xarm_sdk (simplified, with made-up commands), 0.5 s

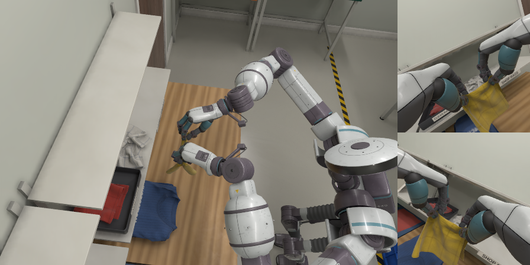R 792 -64 1232, 39 25 -88, 88 17 44, 0, tips 23 52 152, 30 72 155, 6 69 153. L 793 43 1231, 39 -26 -88, -87 20 -44, 0, tips 23 -52 151, 30 -69 154, 6 -66 152. Base. Camera 746 610 2194, 0 -59 -81, -99 -10 7
right.set_servo_cartesian([792.0, -63.6, 1232.2, 153.3, -8.9, 105.7])
right.set_gripper_position(0)
right.move_thumb(23.3, 52.5, 151.7)
right.move_index(30.2, 71.7, 154.6)
right.move_middle(6.4, 69.3, 153.0)
left.set_servo_cartesian([792.9, 43.1, 1230.9, -153.4, -8.6, -107.0])
left.set_gripper_position(0)
left.move_thumb(22.8, -52.0, 151.4)
left.move_index(29.6, -69.5, 154.2)
left.move_middle(6.2, -65.9, 152.1)
base.move(0.0, 0.0, 0.0)

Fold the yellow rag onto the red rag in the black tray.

right.set_servo_cartesian([791.2, -64.1, 1232.9, 153.3, -8.9, 105.7])
right.move_thumb(23.8, 70.9, 144.3)
right.move_index(28.9, 55.1, 148.4)
right.move_middle(6.6, 64.6, 150.9)
left.set_servo_cartesian([792.0, 43.2, 1231.6, -153.4, -8.6, -107.0])
left.move_thumb(24.5, -69.4, 143.9)
left.move_index(29.7, -55.1, 148.8)
left.move_middle(6.4, -62.6, 150.5)
base.move(21.3, 78.6, -0.1)
